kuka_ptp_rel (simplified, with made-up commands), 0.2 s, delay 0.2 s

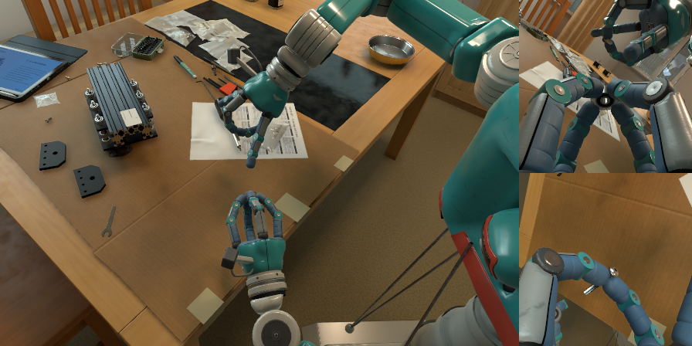R joints 67 83 -58 124 -112 60 47, 505 -288 165, 58 19 -79, -76 -23 -61, 0, tips 0 -6 111, 87 0 115, 0 7 111, -87 0 116. L joints 39 1 -37 72 -50 34 -106, 476 -161 124, 17 -95 27, -14 25 96, 14, tips 0 11 122, 12 0 123, 0 -17 122, -16 0 122. Torso joints 366. Camera 510 206 602, -8 -67 -74, -100 5 7

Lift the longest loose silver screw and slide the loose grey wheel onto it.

R: PTP_REL {A1 -3.43, A2 3.18, A3 0.99, A4 3.14, A5 -2.79, A6 -7.52, A7 -1.76}
R: GRIP(0.4)
L: PTP_REL {A1 1.19, A2 -2.45, A3 0.66, A4 -3.36, A5 -0.01, A6 0.57, A7 -1.35}
L: GRIP(0.5)
